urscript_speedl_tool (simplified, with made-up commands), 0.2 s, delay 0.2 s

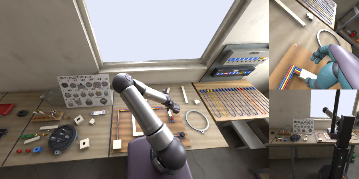R 322 767 396, 0 100 3, 100 0 3, 45, tips 15 16 124, 24 76 125, 7 75 125, -10 42 60, -22 40 55. Base. Head -4 51. Camera 1672, 0 77 63, 100 0 0

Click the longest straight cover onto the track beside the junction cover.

speedl(in_tool([0.191, 0.186, 0.005, 0.00, 0.15, 0.12]), a=5)
rq_move(141)
set_thumb([0.000, 0.000, 0.000])
set_index([0.000, 0.000, 0.000])
set_middle([0.000, 0.000, 0.000])
set_ring([0.000, 0.000, 0.005])
set_little([0.000, 0.000, 0.000])
set_base([0.000, 0.000, 0.00])
set_head([0.00, 0.00])
